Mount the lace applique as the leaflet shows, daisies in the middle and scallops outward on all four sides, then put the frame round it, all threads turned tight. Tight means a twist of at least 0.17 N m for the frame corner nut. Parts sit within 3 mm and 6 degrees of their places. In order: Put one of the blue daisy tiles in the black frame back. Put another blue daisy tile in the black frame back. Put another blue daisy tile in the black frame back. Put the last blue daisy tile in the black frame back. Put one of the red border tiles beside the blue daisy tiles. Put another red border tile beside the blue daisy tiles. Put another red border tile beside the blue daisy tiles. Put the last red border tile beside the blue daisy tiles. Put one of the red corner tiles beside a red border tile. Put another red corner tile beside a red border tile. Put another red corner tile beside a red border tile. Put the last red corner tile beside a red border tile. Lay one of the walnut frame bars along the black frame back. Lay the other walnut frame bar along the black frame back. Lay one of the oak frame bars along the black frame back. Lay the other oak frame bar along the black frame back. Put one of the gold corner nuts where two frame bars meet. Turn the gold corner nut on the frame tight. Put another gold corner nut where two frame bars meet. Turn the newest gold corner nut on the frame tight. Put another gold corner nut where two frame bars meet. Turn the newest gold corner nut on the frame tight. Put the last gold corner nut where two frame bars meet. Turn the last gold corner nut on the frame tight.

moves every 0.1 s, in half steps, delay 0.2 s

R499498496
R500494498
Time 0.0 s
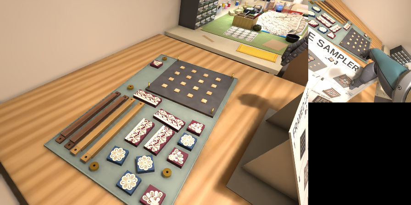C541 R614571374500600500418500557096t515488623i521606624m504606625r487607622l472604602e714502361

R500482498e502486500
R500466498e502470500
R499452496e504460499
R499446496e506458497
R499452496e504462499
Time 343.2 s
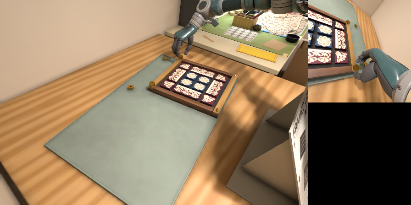C541 R537613473496600498410496457031t515523624i524570626m507570626r490540566l478539560e615536435

R503522494e497524496
R503518494t500504501i500494500m500494500e496524497
Rt500504500i500494499m500499499
Rt500504500i500494500
Rt499505500i500499500
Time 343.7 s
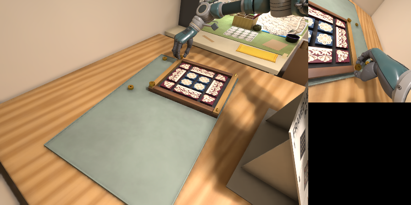C541 R537616472496600498410495457021t516528625i524563626m507565626r490540566l478539560e615539435

R504496497500506500500t499505500
R504496497500514500500t500503499i499495499m500497500
R502498498500528500500t501507497i499491497m499494498r500500498l501501498
R502498498500544500500t501508497m499493497r500500497
R504498497502550500500t502510497r500500497l501501497
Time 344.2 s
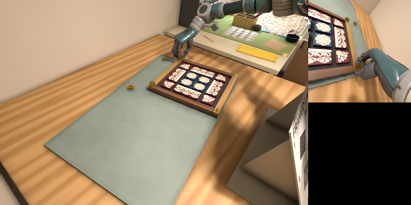C541 R537616472496600499406496467017t515531624i524561626m506566626r490540566l479539559e619538436

R504496497502552500500t502512497i498493498m500494498r500500497
R504496499500552500500t503512497i497491498m500493498r500500497l501500498
R504496499500552500500r500500497l500500498
R504498499500550500500i498490497r500500497l500500498e504470503
R502498498502544500500i498489496l500500498
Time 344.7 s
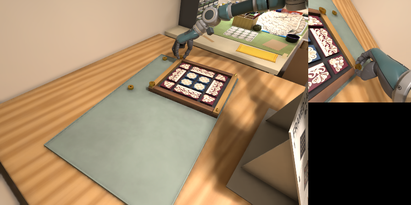C541 R537616472496600501401496513016t515533624i524562626m506565625r490540561l479540555e628532436

R504498497502538500500r500501497l500501498
R504498497500536500500
R504498497500538500500r500501498l500501498
R504498497500538500500
R504498497500538500500
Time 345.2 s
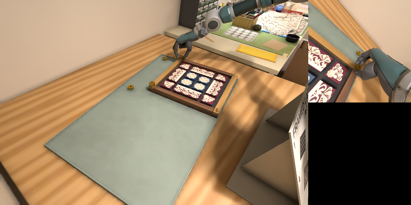C541 R537616472496600502412496547015t515532624i525561626m506564625r490541557l478541552e627526437

R504498497500554498500t502512496r500501499l500501499
R504498497502574498500
R504498497502586500500
R502498498502600500500
R502498500500614500500e432570489
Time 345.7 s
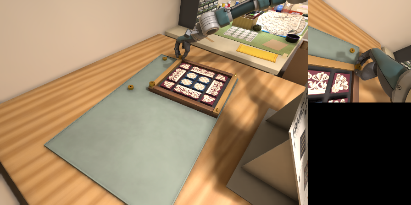C541 R536616472497600503443496582015t516533624i525562626m506565625r490542556l478542551e625527437

R502498498500620498500t501509497i497491497m500495498r499501500
R504498497500630500500i498493498m500496499
R499498496500622498500
R497496494500608498500t501512497i498491497m501496498e385526453
R499498494500572500500t502513497m501494498
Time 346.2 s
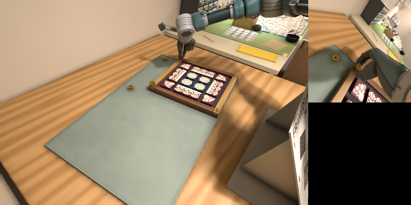C541 R536616473502600504552496585016t515531624i524561626m506564625r489543556l478542551e600541431

R499496494500528500500i498490497
R501496494m500493497
R499498494500500500500
R499498494
R499496494500498500500t501510497i497491497m500495498
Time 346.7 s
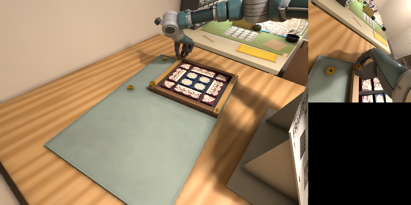C541 R536616473503600503577495564016t516532624i525562626m507564625r489543556l478542551e590543427

R499494494500490500500t500504499i499496499m500498499
R499490494500478500500t500499500i501500500m500499500
R501482496500446500500t500498500i500501500m500501500
R504474499500412500500t500498500m500501500
R506480499500396500500t500497500i499501499m500501499e606466536
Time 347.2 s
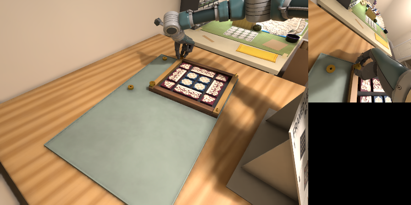C541 R536615472503600504563495577019t516531624i526564627m507567626r489543556l478542551e596541430

R506494497500392500500t500495500i500507499m500505500r500499502l500499501e602470527
R504500497500390500500t499494500i499508500m500505500r500500504l501498505
R504498499500392500500t499495500i499505500m500502500r500499504l500499503
R506498499500398500500r501497504l501499505
R504498497500404500500r501498504l500500503e559480502
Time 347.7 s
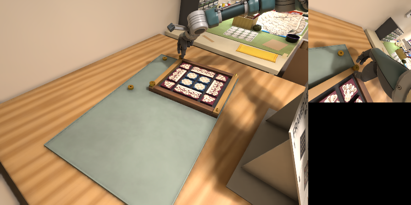C541 R537613472499600505471495596031t516524624i524571626m507571625r490542560l478541554e622534436

R502498498500416502500r500498503
R500496500500434502500r500500502l500500502
R502498502500448502500r500500503l501499502
R502498500500454502500r500500502
R502498500500454500500r500501501
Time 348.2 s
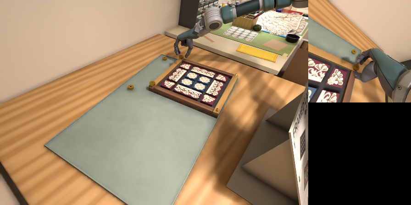C541 R537613472497600503416496554032t515523624i524571626m507570625r490540565l478540559e632531436

R502498500500454500500
R502498498500454500500
R501496496502454500500
R501496496500454500500e486530498
R501498496500450500500
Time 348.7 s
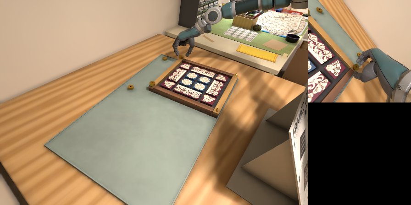C541 R538613473496600501401496515032t515523624i524571626m507570625r490540566l479539559e631533436

R501500496500432500500e455550494
R500498498500416502500
R503502496500436500500
R499496494500470502500
hold
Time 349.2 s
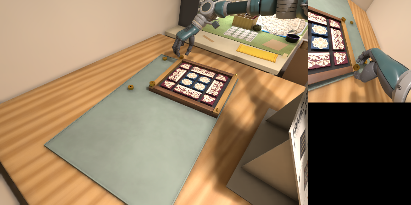C541 R538613473496600498408496462032t515523624i524571626m507570625r490540566l479539559e622542435

hold
R500510498t500501500i500498500m500499500
R498522498t500505500i500494500m500495500
R497518496
Rt500505500i500494500m500495500
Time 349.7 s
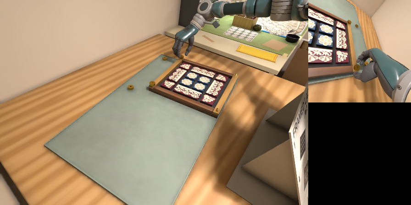C541 R538615473496600498410495456030t515524624i524569626m507570625r490540566l479539559e618544434

R502498498t500504500i500494500m500495500
R502498498502502500500t500502500i500494500m500495500
R502498498502506500500i499497499m500499499
R504498497500514500500t500508497i499496498m499498498r500500499l500500499
R504498497500530500500t501514496i499494498m499496498r500500497l500500497
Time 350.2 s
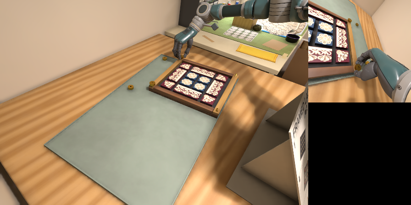C541 R537616473496600499410496457019t515528625i524562626m507563626r490540566l479539559e617545434

R502498498500544500500t501514496i499492498m499494498
R501496496500552500500m500494498r500500497l501501498
R502496498500554500500i498491497r500500497l501501498
R502498498500556500500t503513496l501501498
R502498498500556500500i498492497m500493497r500500497l500500498
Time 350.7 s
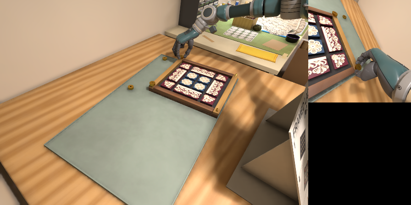C541 R537616472496600500400496495017t514531624i524562626m506563625r490540562l479540556e628540435

R502498498500552500500
R502498498500550500500t502512497m500494498r499501497l500500498
R502498498500548500500t502510497i498493498
R502498498500548500500t502508498i499494498m500495499l500501498
R502498498500550500500r500501498
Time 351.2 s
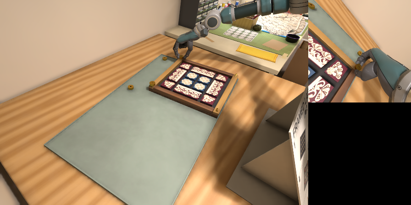C541 R537616472496600502409496541017t515530624i524562625m507563625r490541558l479541552e632536436

R501498496500558500500l500501499
R501498496502568500500m499495498r500501499
R502498498502576500500t502510497i498493498r500501500
R500498498500590500500
R500500498500606500500t501508498i498494498
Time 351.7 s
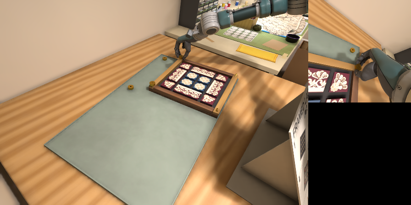C541 R537616472498600504445495583017t516531624i524562625m506564625r490542556l478542551e629538436

R500498498500616500500
R500498498500620500500e388532477
R499498496500618498500
R501498496500612498500
R501498494500588498500t502511497m500494498
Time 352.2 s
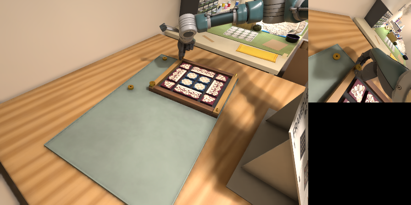C541 R536616473501600504545496589017t515530624i524561625m506563625r490543556l478542551e604546431

R503498494500546498500t502512497i499494499
R503498494t502512497i499493498m500493497
Rt501511497m500492497
hold
R501496494500494500500t500507499i499496499m500496499
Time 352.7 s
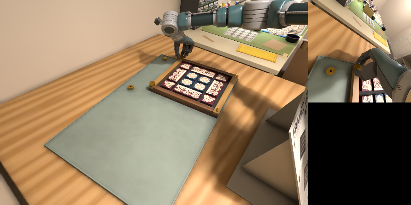C541 R536616473504600503577495564016t517531624i524562625m507563625r490543556l478542551e591549426

R501492496500484500500t500501500i499500500m499500500
R501488496500462500500t500499500i500501500m500501500
R503480496500428502500t500498500i500501500m500501500e577476536
R506478497500402502500t500498499i500501499m500502499e602468541
R506486497500392500500t500497500i500502500m500502500e607468532
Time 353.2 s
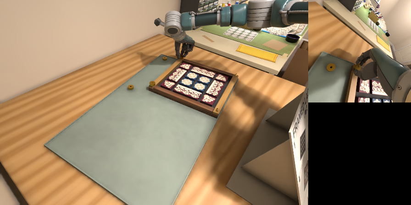C541 R536614473502600504555495583020t517530624i524564626m506565626r490543556l478542551e600547430

R504496497500392500500t499495500i500507500m500505500r500499504l500500503e600470523
R504500497500392500500t499495500l501498505
R504498499500394500500i500503500r500498507l501497504
R504496499500398500500t499498500l500498504
R502498500500406502500r500499504l500499504e547472502
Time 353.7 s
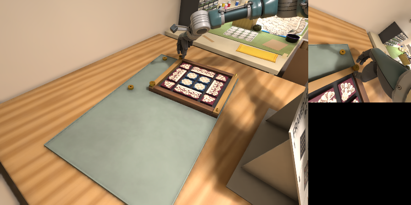C541 R537613472499600504461496592031t516524624i524570626m506570626r490541561l479540555e626539436

R502498500500424502500l500500502
R502496502500442502500r500500502l501500502
R502496500500448502500
R502496500500450502500
R502498500500450502500
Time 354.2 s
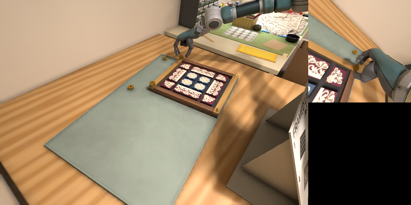C541 R537613472497600502412496548032t515523624i524570626m506571626r490540566l479539560e634534436

R500498498500450500500
R499498496500450500500
R499498496500448500500e477530497
R501496496500462502500
R501498496500482502500
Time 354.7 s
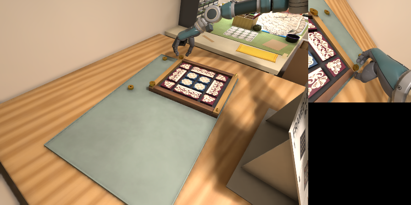C541 R537613473496600500400496504032t515523624i524570626m506571626r490540566l479539560e631538436

hold
R501498496
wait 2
R502500498i500498500m500499500
R501512496t500504501i500494500m500494500
R501524496i500494500
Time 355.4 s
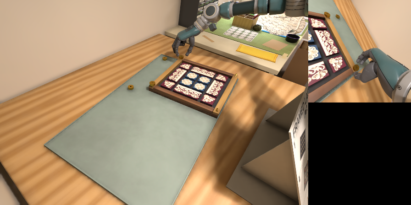C541 R538613473495600500400495496032t515523624i524570626m506571626r490540566l479539560e630539436

R501518496t500505500i499493500m500494500
Rt500506500i499493500m500499500
Rt500506499i500499499
Rt500505500i500500499
Rt500507498i499492498m500495498r500500499l500500499
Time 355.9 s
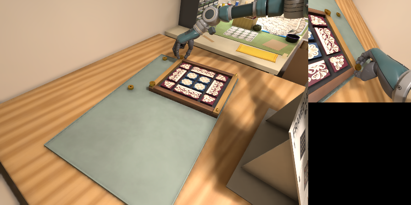C541 R537616472495600500400495496020t515529625i524563626m506565626r490540566l479539560e629541435

Rt501519493i498484496m499488495r500500497l500500498
Rt503528488i497479493m499483493l500500497
R502498498t503531486i496480492m499483492r500500497
R502498500502502500500t503532485i496481492m499483492r500500497l501501497
R502498500502504500500i496481492r500500497
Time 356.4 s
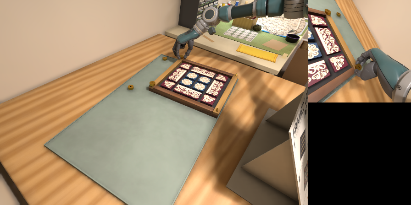C541 R537617472495600500400495496014t516532624i525561626m506563625r490540563l479539557e629541435

R502498500500510500500r500500497l501501498
R502496502500518500500t502530486i495484493m501482492r500500497l500500498
R502496502500532500500
R502498502502544500500r500501498l500500498
R503498504502550500500
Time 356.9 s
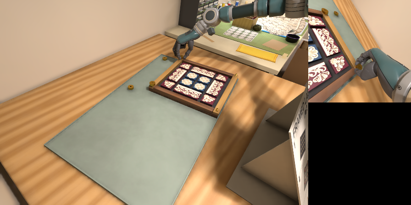C541 R537617472496600500400496506012t517534623i524558625m506564625r490540559l479540554e631539436

R503498504500550500500
R504498503500550500500i497485494m498481491r499501499l500501499
R504498501502554500500
R504498503502556500500
R504498503502556500500t501529487r500501499l500501499
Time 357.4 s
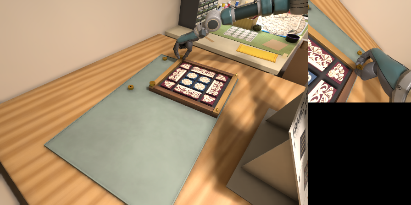C541 R537617471496600502412496548011t517535623i523558625m505564625r490541557l479541552e633537436

R504498503500568500500
R504498501500590500500
R504498501502592500500t500528487m501481491r500501499
R506496501502576498500
R508496499500562498500
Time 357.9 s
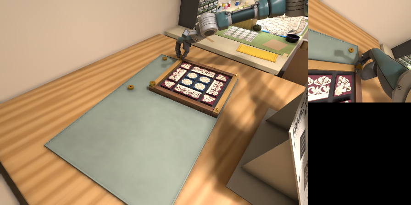C541 R536617472497600504459496591011t517535623i523558625m504564625r490542556l478542551e625541435

R508498499500556498500t500528487m502480490
R508496497502554498500
R508496497502552498500
R508498497500552498500
R508496497500552500500i498488494
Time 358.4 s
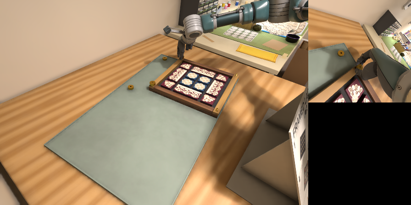C541 R536617472500600505507495600011t514535623i523557625m507566626r490543555l478542551e615545434

R509496495500544498500
R509496495500532498500t509528487i498491496m496476488
R507496495500524500500
R505496495500520500500t511528488i498494498m496475488
R505496495500518498500
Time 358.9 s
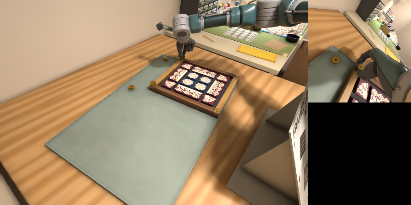C541 R536617473502600504546495589010t509535623i524553623m508567626r490543555l478542551e604549430

R505496493500518498500
R505496493500520500500t508528487i497491496e477496493
R503496496500520500500t508529487i496488496m505475488
R503496496500518500500
R505496495500518500500i497488495m506474487
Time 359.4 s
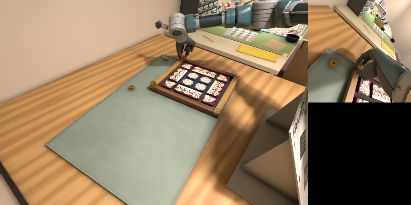C541 R536617473503600504559495581008t513537623i524555624m500565625r490543555l478542551e598549429

R505498493500520500500
R503498494500520500500
R503498496498514500500m503476488
hold
hold
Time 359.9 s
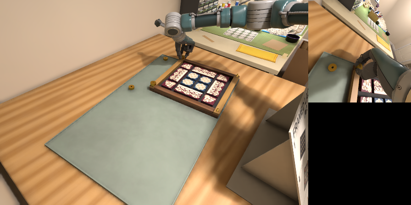C541 R536616473503600504571495571008t512537623i525553624m504567626r490543555l478542551e594550427

Rt510528487m493471486
hold
Rt512529486i496491496
hold
R505496491t509528487i497492497m493471485
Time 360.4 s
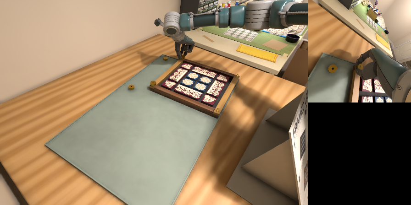C541 R536617473503600503571496570008t514537623i524552624m512568626r490543555l478542551e594550427

R503496490500502500500t501523489i498489495m494474486
Rt498524488m496481492
Ri497485493m498484493
hold
Rt495518490m497483492
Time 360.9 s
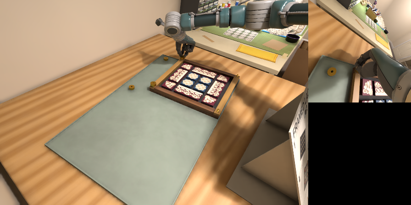C541 R537617474503600504572495569000t524549619i526554625m508559625r490543555l478542551e595550427

R496492484t495514493i493486494m497485493
R496484484t494510495i493487495m498487494
R496478484t494508497i494488496m499488495
R499474490t495506498m499490496
R497482492t496504499i497489496m499493497
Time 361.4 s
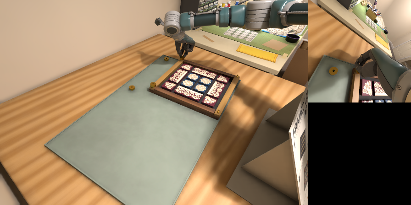C541 R537614473504600504572495569000t521549620i525556626m506556624r490543555l478542551e594549427

Ri497489496m500497499
Rt496491504i499497500m501505504r500498505l501498504
Rt496495504i500496500m501501504r500497511l501497509
Ri500496499
R502498498500498500500t499502500m500498500r500500503l500500503
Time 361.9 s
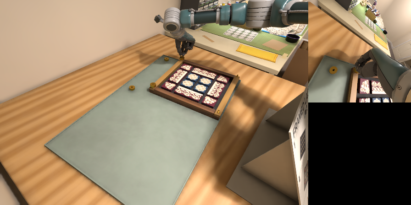C541 R536613472503600503572495569000t517543623i524554626m506552624r490541559l479540553e594548427

R501500496500466500500t500499500i500502500m500502500r500500501l500500501
R501502496500426500500t500490500i501509500m500511500
R505500495500406500500t500483500i500515501m500514500r500500501
R505498495500400502500t500484500i500516500m500515500
R503498496500398502500t500488499e596470522
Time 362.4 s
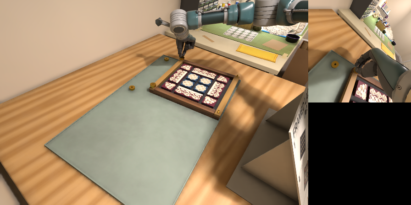C541 R536613472502600504536495593012t515533625i524560626m507561626r490540566l479539559e607547432

R504498497500402500500t500496499
R502498498500432502500t500499500
R502498498500472502500
hold
hold
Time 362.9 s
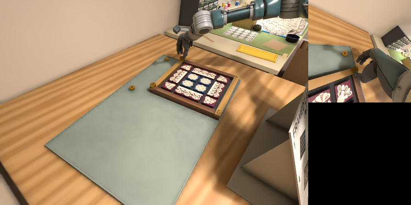C541 R537613472499600504469495595032t515523624i524570626m507570626r490540566l479539559e625541435

hold
hold
R503500490
R504502481
hold
hold
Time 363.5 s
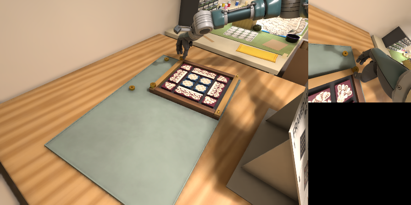C541 R537613471499600504469496595032t515523624i524570626m507570626r490540566l479539559e625541435

R502498498
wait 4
R500498498
hold
hold
hold
R501510496t500506500i500493500m500494500
R501518496
R502514498t500505500i499493500m500494500
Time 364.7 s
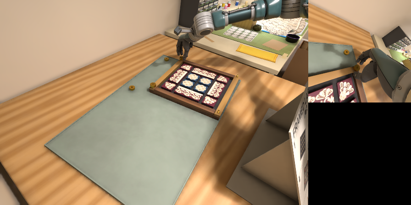C541 R537614470499600504469495595032t515523624i524570626m507570626r490540566l479539559e625541435

Rt500505500i499493499m500499499
Ri500493499
Rt500502500i500499500
Rt501511496i499493497m499492497r500500499l500501499
Rt502524491i497486495m499485495r500500497l501500498
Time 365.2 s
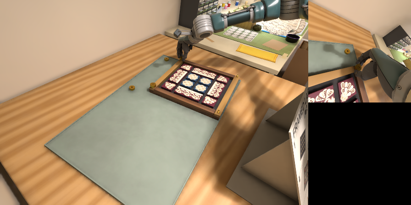C541 R537616470499600504469495595018t515530625i524561626m507566625r490540566l479539559e625542435

Rt504532485i496481492m499481492l501500497
Rr500500497l501500497
Ri497482493r500500497
R502498498500504500500r500500497l500500498
R502498498500512500500r500500497l500500498
R502498498500520500500
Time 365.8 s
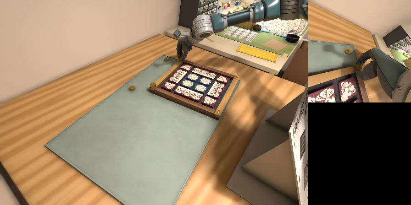C541 R537616469499600504469495595014t516533624i524560625m507564625r490540561l479539555e625542435

R501498496500532500500t504531486r500501497l500501498
R501498496500546500500
R501498496500552500500e451510494
R501498496500550500500t507531486m499481491r499501499l500501499
R502498498500532498500
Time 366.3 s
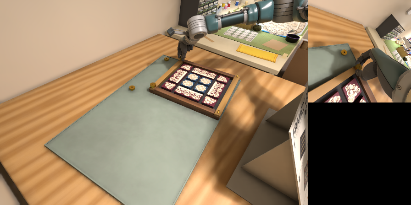C541 R537617470499600504502496600013t511533623i525559625m506565625r490541557l479540552e617545434

Rt512530486r500501499l500501499
R505496495500504500500
Rt514530486m498480491r500501499
hold
Rt515530486i496484493r499501499
